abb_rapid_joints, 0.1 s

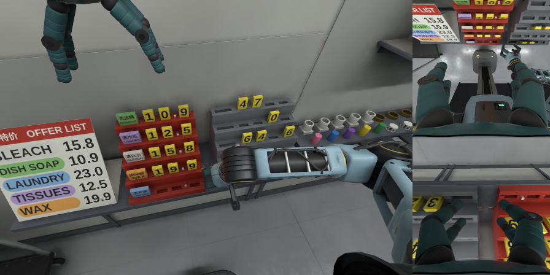R joints 58 48 -82 133 41 -89 -8, 399 -120 904, 39 1 -92, -1 100 1, 59, tips 18 -38 131, 19 37 131, -19 37 131, -19 -37 131. L joints 153 15 -123 78 -30 97 -42, 418 68 1289, 0 0 -100, 0 -100 0, 112, tips 19 66 131, 19 -66 131, -19 -66 131, -19 66 131. Torso joints 724. Base. Head -11 49. Camera 130 -16 1421, 65 -13 -75, -20 -98 0
T_ROB_R: MoveAbsJ [58.0,47.7,-81.8,132.7,40.6,-89.0,-7.8], vmax, fine, tool0;
T_ROB_R: g_MoveTo 58.7;
T_ROB_R: Set_thumb [18.5,-37.8,131.0];
T_ROB_R: Set_index [18.6,37.2,131.2];
T_ROB_R: Set_middle [-18.6,37.4,130.9];
T_ROB_R: Set_ring [-18.6,-37.3,130.8];
T_ROB_L: MoveAbsJ [153.3,14.6,-122.9,77.7,-30.3,97.3,-41.6], vmax, fine, tool0;
T_ROB_L: g_MoveTo 111.7;
T_ROB_L: Set_thumb [18.6,66.1,131.0];
T_ROB_L: Set_index [18.6,-66.1,131.0];
T_ROB_L: Set_middle [-18.6,-66.1,131.0];
T_ROB_L: Set_ring [-18.6,66.1,131.0];
Set_torso [723.7];
Set_base [0.0,0.0,0.0];
Set_head [-11.5,48.6];

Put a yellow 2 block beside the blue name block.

T_ROB_R: MoveAbsJ [56.8,66.0,-79.8,137.4,43.9,-78.9,-16.1], vmax, fine, tool0;
T_ROB_R: g_MoveTo 59.5;
T_ROB_R: Set_thumb [18.5,-38.4,131.0];
T_ROB_R: Set_index [18.6,37.8,130.7];
T_ROB_R: Set_middle [-18.6,37.8,130.9];
T_ROB_R: Set_ring [-18.6,-37.6,130.8];
T_ROB_L: MoveAbsJ [153.3,14.5,-122.9,77.6,-30.3,97.4,-41.7], vmax, fine, tool0;
Set_base [0.0,0.1,0.0];
Set_head [-11.5,48.5];
